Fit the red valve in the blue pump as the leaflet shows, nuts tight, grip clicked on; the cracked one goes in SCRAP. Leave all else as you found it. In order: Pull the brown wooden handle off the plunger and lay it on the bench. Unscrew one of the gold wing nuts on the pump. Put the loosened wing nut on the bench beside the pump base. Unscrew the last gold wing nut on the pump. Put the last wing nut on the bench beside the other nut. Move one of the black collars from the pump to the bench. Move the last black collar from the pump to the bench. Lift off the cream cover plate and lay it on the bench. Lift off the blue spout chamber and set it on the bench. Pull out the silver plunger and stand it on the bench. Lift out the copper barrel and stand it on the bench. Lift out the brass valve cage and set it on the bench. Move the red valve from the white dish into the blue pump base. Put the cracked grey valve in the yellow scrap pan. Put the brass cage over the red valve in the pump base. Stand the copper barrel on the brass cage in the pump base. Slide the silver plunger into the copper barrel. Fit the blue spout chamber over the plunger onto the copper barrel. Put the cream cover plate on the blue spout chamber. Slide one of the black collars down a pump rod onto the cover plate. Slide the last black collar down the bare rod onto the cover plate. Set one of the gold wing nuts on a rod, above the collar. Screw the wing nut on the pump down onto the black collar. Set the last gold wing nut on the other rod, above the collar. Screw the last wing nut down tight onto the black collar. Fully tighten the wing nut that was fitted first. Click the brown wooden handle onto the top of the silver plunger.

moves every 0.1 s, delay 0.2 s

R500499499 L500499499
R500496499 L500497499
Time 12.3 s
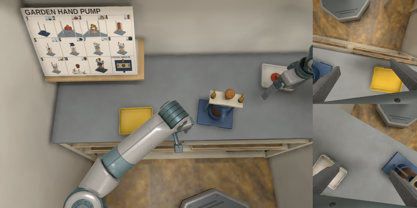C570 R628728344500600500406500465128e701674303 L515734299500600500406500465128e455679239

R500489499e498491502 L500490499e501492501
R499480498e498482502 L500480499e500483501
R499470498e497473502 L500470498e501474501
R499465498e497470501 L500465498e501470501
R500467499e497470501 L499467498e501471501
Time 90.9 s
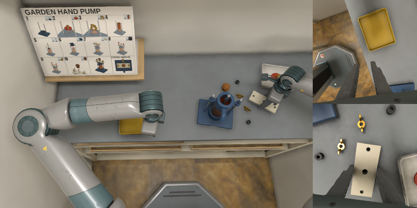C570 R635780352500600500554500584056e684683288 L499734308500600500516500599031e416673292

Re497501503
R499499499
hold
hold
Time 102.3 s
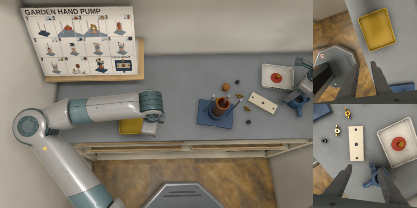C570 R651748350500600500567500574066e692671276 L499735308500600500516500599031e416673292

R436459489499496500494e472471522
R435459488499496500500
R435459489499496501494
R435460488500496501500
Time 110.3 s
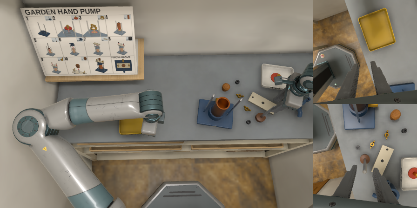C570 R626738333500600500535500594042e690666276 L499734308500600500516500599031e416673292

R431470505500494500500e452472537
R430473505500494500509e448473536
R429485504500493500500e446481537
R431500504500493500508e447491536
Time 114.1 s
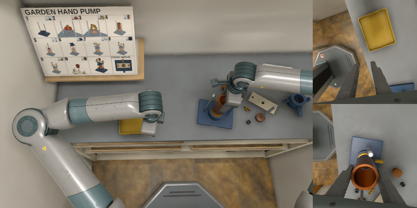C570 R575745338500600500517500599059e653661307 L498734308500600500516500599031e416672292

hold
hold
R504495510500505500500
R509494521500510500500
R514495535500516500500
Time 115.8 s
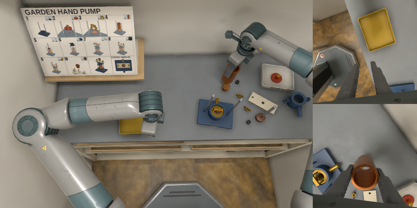C570 R591752382500600499576501565059e642670314 L498735308500600500516500599031e416672292

R505532512501511500500
R502525505
R500516501
R500508499
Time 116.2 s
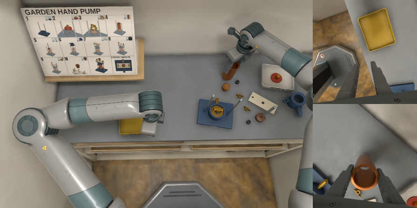C570 R594763390500600500586501550059e637678317 L498735308500600500516500599031e416672292

hold
hold
hold
hold
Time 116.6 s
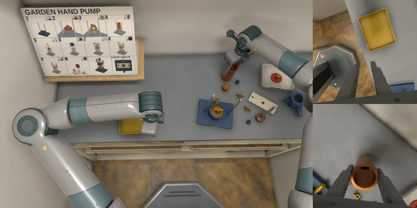C570 R594766390500600500587500550059e637681317 L498734308500600500516500599031e416672292

R500499498500500500521
R500498498
R501497498
R501495499
R501484499
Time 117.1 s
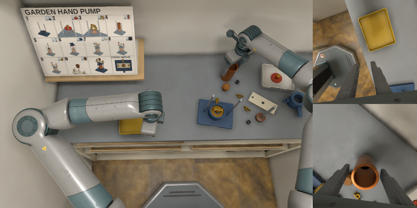C570 R594766390500600500587500550080e637681318 L498734308500600500516500599031e416672292

R500472499
R500461497
R498456492500497500492
R494463480500492500500
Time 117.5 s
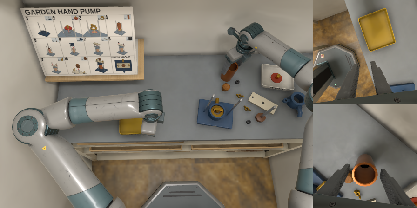C570 R594761390500600500587500550080e637679317 L498735308500600500516500599031e416672292

R489474467500485500489
R485486457500480500500e518484491
R483495451500477500492e519486490
R481499449499476500500
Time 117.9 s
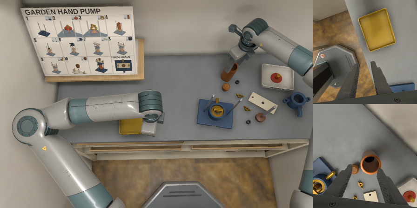C570 R592750384500600501582500558064e640671315 L498735308500600500516500599031e416672292

R482502447499475500492
R481503447499475500500
R482504448499475500492
R481504448499475500500
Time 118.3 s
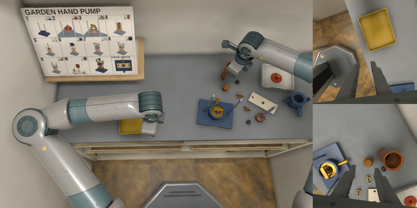C570 R586750369500600501564499577048e647667311 L498735308500600500516500599031e416672292

R482504448499475500493
R482506449499475500500
R482508451499476500496e502500499
R485509457499480501500e500501500
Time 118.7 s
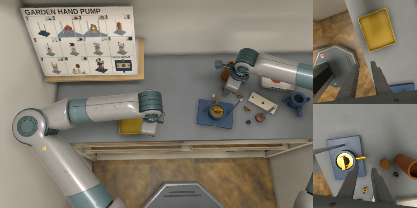C570 R581752353500600501540499591033e651666309 L498735308500600500516500599031e416672292

R488508466499484501500
R493505478499490500500
R496503488
R498501494500498500500
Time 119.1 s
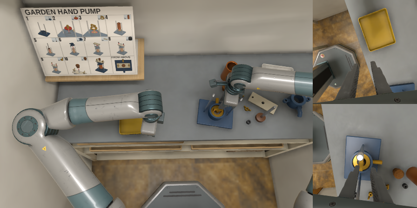C570 R576754340500600500520500598029e652665308 L498735308500600500516500599031e416673292

hold
hold
hold
R501508499500498500500
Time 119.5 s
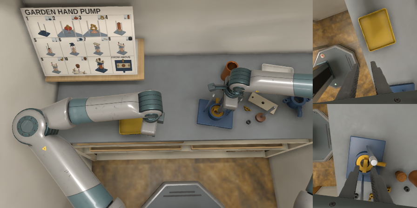C570 R575755338500600500517500599029e652666309 L498735308500600500516500599031e416673292

R501517499500497500500
R501525499500497500500
R501526499
R501522499
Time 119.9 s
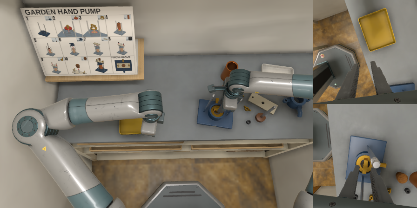C570 R575758338500600500515500599029e652667309 L498734308500600500516500599031e416673292

R500516499
R500509499
R500504499
hold
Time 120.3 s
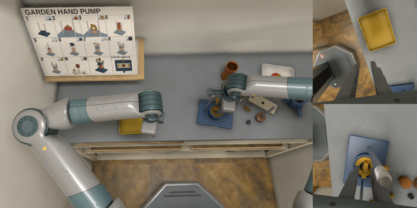C570 R575765338500600500514500599029e651671310 L498735308500600500516500599031e416673292

hold
R500499499500500500472
hold
hold
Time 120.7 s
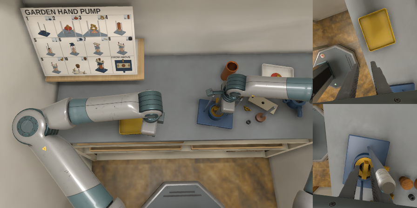C570 R575766338500600500514500599026e651672310 L498735308500600500516500599031e416673292

hold
R500496499
R501492499
R501484499
R501477499
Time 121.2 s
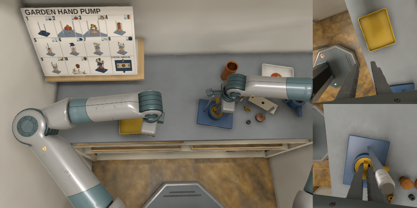C570 R575766338500600500514500599011e651672311 L498735308500600500516500599031e416673292

R500474499
R500475499e499486497
R500480499
R500487499
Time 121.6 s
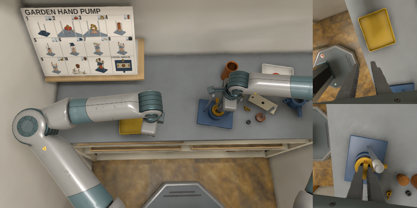C570 R575759338500600500514500599011e652669310 L498735308500600500516500599031e416672292

hold
hold
hold
hold
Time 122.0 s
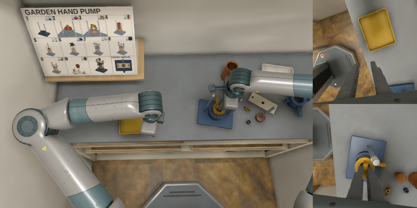C570 R575755338500600500514500599011e652666309 L498735308500600500516500599031e416673292

R510498510
R520499521
R533499536
R542500545
R547502551
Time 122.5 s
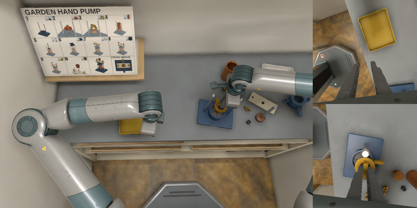C570 R578755342500600500514500599011e653667308 L498735308500600500516500599031e416673292

R549505554e509513498
R549512554501501500500e505517501
R549518553e500518504
R548525552
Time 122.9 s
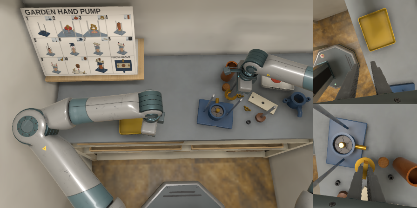C570 R593756358500600499514501599011e658670307 L498735308500600500516500599031e416673292

R547528552
R547529551
R545529550501501499500
R539528543
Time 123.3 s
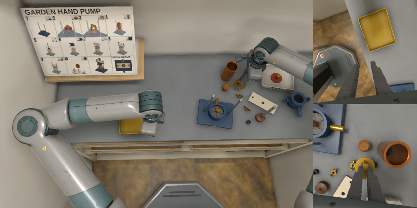C570 R607764375499600499515501599011e658677308 L498735308500600500516500599031e416672292

R530526534
R519522521
R509517510
R503510503
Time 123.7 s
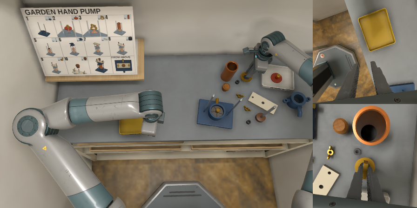C570 R620773388499600499516501599011e653686312 L498735308500600500516500599031e416672292

hold
R500501499
hold
hold
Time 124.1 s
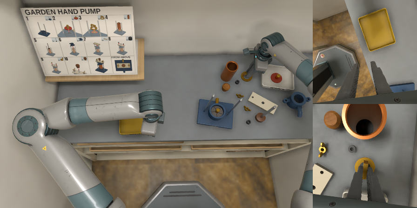C570 R621777390500600500515500599011e651689312 L498734308500600500516500599031e416672292

hold
R500499499500500500517
R500498499 L502500500
R500497499 L513502502
R500494499 L526505504
R504486498 L543509508
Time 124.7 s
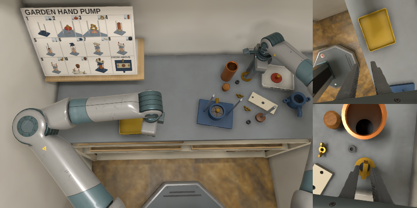C570 R621777390500600500515500599028e651689313 L498735308500600500516500599031e416673292

R511481498 L555512511
R527482497 L564514513
R544488496500500501503 L568515513e564504537
R557494496 L569515513
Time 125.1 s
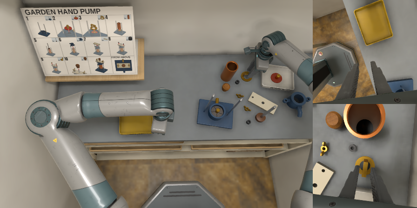C570 R622774390500600500515500599028e652687312 L509737311499600500516500599031e426673300

R562498495 L569515513
R562499495 L569515513
R559499495 L568515513
R549499496 L567515513501501499500
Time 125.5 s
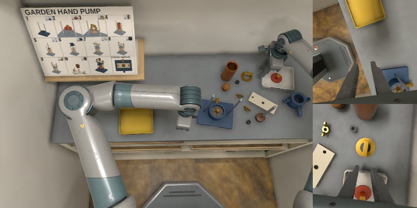C570 R637771389499600500515500599031e659687308 L531742315499600499516501599031e447674311

R537499497 L567515514e566510514
R522499497 L567515515e565509510
Re497500502 L565515518
L556516528
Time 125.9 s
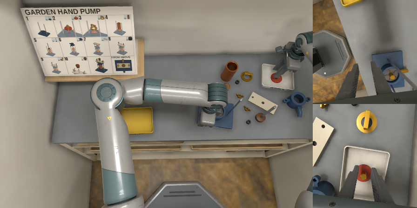C570 R654772389499600500515500599031e665689305 L552747320499600499516501599031e468677317

L543515538
L527513542
L514510538
R499498499 L505506525
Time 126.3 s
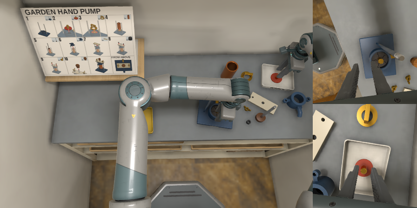C570 R657772388499600500515500599031e665688304 L571752328499600499517501599031e487680319

L501502513
hold
hold
hold
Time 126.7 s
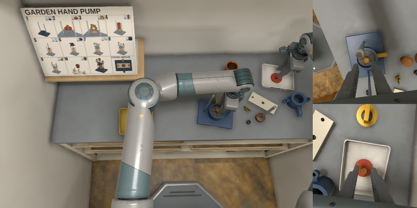C570 R657772388499600500515500599031e665688304 L575755337499600499517501599031e492683319

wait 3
R497498498 L498498500
hold
hold
L498499499
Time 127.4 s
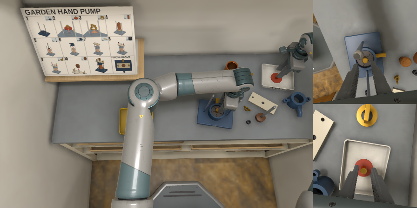C570 R657772388499600500515500599031e665688304 L575755338500600500517500599031e492683319

hold
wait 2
R503502497 L499510498
R507507495 L499522498
R508513495 L499533498
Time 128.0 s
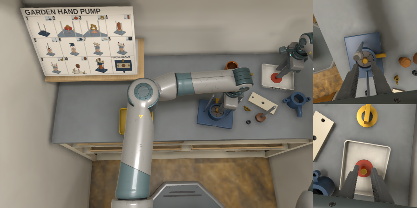C570 R657772388499600500515500599031e665688304 L575755338500600500517500599031e492683319

R505517496 L500537499
R502516498 L500531499
R500512498 L499523499
L499513499
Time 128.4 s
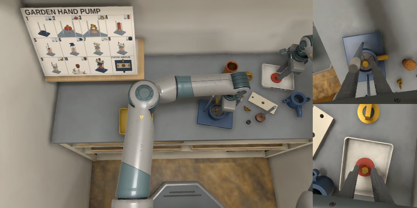C570 R659775387499600500515500599031e666690304 L575763338500600500517500599031e492688320

hold
hold
hold
hold
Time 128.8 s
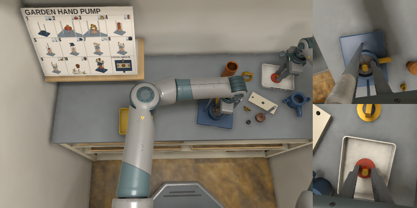C570 R659778387499600500515500599031e666691304 L575770338500600500517500599031e492692320

R499499499500500499476 L499499499500500500476
hold
hold
hold
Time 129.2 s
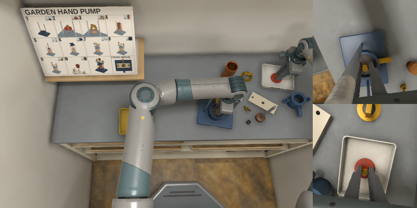C570 R659779387500600500515500599017e666691304 L575770338500600500517500599017e492693320

R499495499 L499495499
R499489499501500500500 L499489499
R499482499 L499479499
R499477498 L499469499e499481499
R499479498e497493503 L499464498
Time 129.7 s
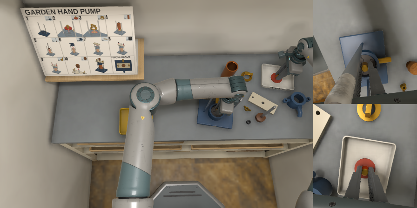C570 R659778388500600500515500599017e666691304 L575769338500600500517500599016e492692320

R499485498 L499464499
L499472499
L499483499
hold
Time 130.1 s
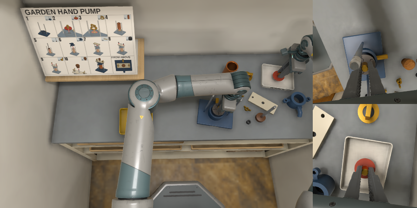C570 R659772387500600500515500599017e667688303 L575759338500600500517500599016e492685320

hold
hold
hold
R487495493 L496499485
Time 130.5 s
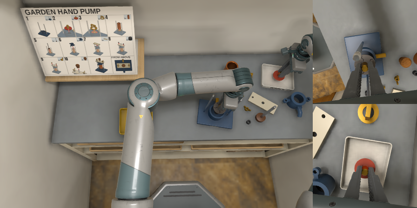C570 R659772387500600500515500599017e667687303 L575755338500600500517500599016e492683319

R474492488 L492499472
R457487480 L478499462
R446484475 L462499461
R438482471 L444499472
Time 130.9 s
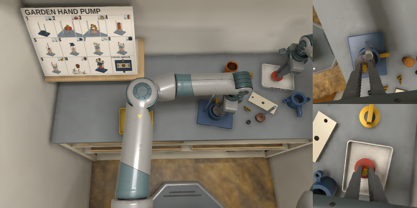C570 R655771386500600501515499599017e668686302 L574755333500600500517500599016e491683319

R435482470 L433500484
R434482470 L427501495e432503492
R434483470 L425504499e430504488
R434482470 L425507501e430504484
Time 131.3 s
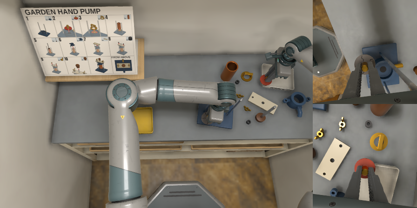C570 R636766377501600501515499599017e670681300 L558755325500600501517499599016e475682319

R434482470499501501500e482484510 L425511501e430507480
R434482470 L425513501e433509477
R434482470 L426514501500499500500e433510473
R434485469 L426515501
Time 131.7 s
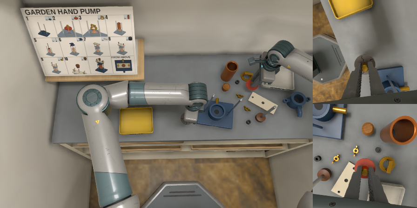C570 R616760368500600501516499599017e668676301 L534758326500600500517500599016e453684314

R433487469 L426515500
R433491469 L426516501
R435494467 L427515501
R444496459 L428515501e448508460
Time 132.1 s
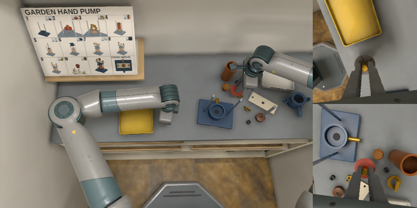C570 R595756359500600500516500599017e660671305 L511763326501600500516500599016e432687305

R456498452 L431514501
R472498452 L442512500
R484499458 L455509500
R494499472e499495499 L473505500
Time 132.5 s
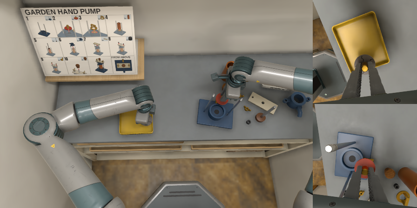C570 R577755347500600501516499599017e652668309 L488768327501600500516500599016e414690292

Re499496499 L486502500
L495500500
R500499497
hold
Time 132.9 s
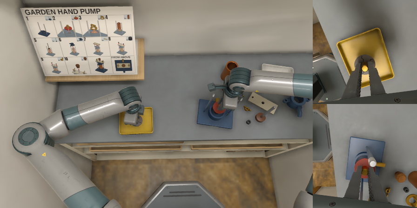C570 R575755338500600500516500599017e652666309 L479770327501600500516500599016e406691285

hold
hold
R501499499
R502499500 L502498499
R503500500 L503499499
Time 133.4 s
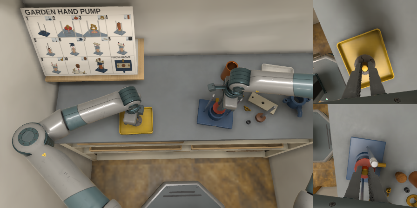C570 R574755338500600500516500599017e652666309 L479770327500600500516500599016e406691284

hold
L502499499
R501499499
hold
